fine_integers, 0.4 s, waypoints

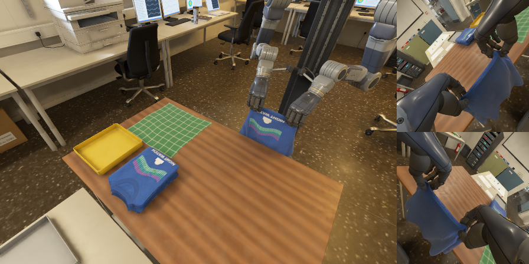R 357 -82 983, -1 0 -100, 95 33 -1, 1, tips 15 43 122, 22 59 125, 4 59 124, -12 56 121, -28 57 109. L 358 75 983, -1 0 -100, -94 33 1, 2, tips 16 -41 123, 20 -58 125, 4 -57 125, -12 -52 122, -28 -53 109. Base. Camera 1116 161 1514, -58 -45 -68, -62 78 1
35717,-8174,98307,-18167,-25503,160,121,1486,4313,12155,2162,5924,12486,449,5944,12414,-1220,5583,12150,-2795,5745,10936,35788,7491,98311,18143,-25521,-137,193,1645,-4078,12315,2040,-5828,12532,389,-5714,12541,-1236,-5159,12175,-2790,-5349,10915,0,0,0

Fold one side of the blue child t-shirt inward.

40066,-8197,97061,-18156,-25466,226,0,1674,5130,11842,2081,5104,12202,459,5737,12331,-1221,5578,12152,-2788,5741,10937,40065,7428,97028,17891,-25200,-980,0,1676,-5321,11844,2003,-4822,12174,445,-5281,12380,-1236,-5152,12176,-2772,-5417,10915,-69,64,1
